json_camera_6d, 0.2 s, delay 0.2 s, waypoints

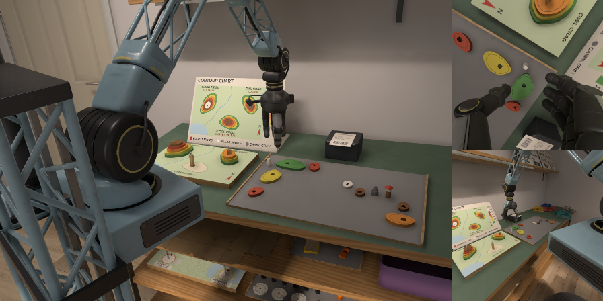R 181 -52 1354, 8 91 41, 2 -41 91, 64, tips 0 -45 176, 30 43 178, 0 43 178, -30 43 178. Base. Camera 661, -9 -90 -42
{"arm": {"position": [0.181, -0.052, 1.354], "rotation": [-0.996, 0.069, 0.048, 0.015, -0.414, 0.910], "gripper": 0.064, "thumb": [0.000, -0.045, 0.176], "index": [0.030, 0.043, 0.178], "middle": [0.000, 0.043, 0.178], "ring": [-0.030, 0.043, 0.178]}, "base": [0.000, 0.000, 0.000]}

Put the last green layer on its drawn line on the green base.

{"arm": {"position": [0.228, -0.015, 1.361], "rotation": [-0.889, -0.114, 0.444, 0.449, -0.410, 0.794], "gripper": 0.065, "thumb": [0.000, -0.046, 0.175], "index": [0.030, 0.042, 0.178], "middle": [0.000, 0.043, 0.178], "ring": [-0.030, 0.043, 0.178]}, "base": [0.000, 0.000, 0.000]}
